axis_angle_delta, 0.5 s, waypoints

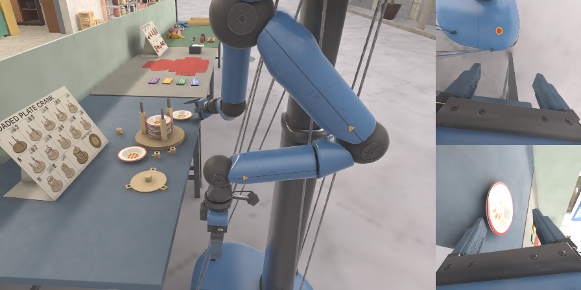R 314 -656 53, 80 -47 -37, 32 -19 93, 83. L 115 216 63, 0 0 -100, 0 100 0, 94. Base. Camera 90 778 681, 4 -86 -50, -100 -6 1

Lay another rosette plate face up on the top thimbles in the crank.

right position: 1.4 -0.9 -0.1; rotation: -0.07 0.95 -0.31 0.1
left position: 0.0 0.0 0.0
base: 0.0 0.0 0.0
